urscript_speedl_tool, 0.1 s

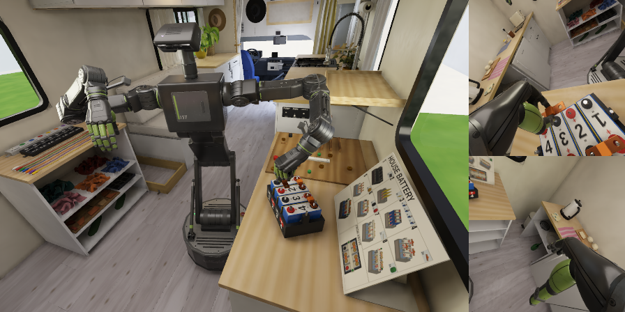R -447 344 657, -1 100 0, 33 0 -95, 96, tips 15 -12 123, 21 106 124, 4 106 125, -13 107 122, -28 104 102. L 153 530 612, 1 100 0, 99 -1 16, 6, tips 15 -32 124, 15 -61 125, 7 -45 63, -10 -42 56, -22 -42 51. Base. Camera 726, -4 56 83, 100 7 0

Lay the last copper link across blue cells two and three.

speedl(in_tool([0.006, -0.001, -0.002, 0.00, 0.00, 0.00]), a=5) # right
rq_move(0) # right
set_thumb([0.000, 0.000, 0.000]) # right
set_index([0.000, 0.000, 0.000]) # right
set_middle([0.000, 0.000, 0.000]) # right
set_ring([0.000, 0.000, 0.000]) # right
set_little([0.000, 0.000, 0.000]) # right
speedl(in_tool([0.004, 0.001, 0.039, 0.00, 0.00, 0.00]), a=5) # left
rq_move(255) # left
set_thumb([0.000, 0.000, 0.000]) # left
set_index([0.000, 0.000, 0.000]) # left
set_middle([0.000, 0.000, 0.000]) # left
set_ring([0.000, 0.000, 0.000]) # left
set_little([0.000, 0.000, 0.000]) # left
set_base([0.000, 0.000, 0.00])
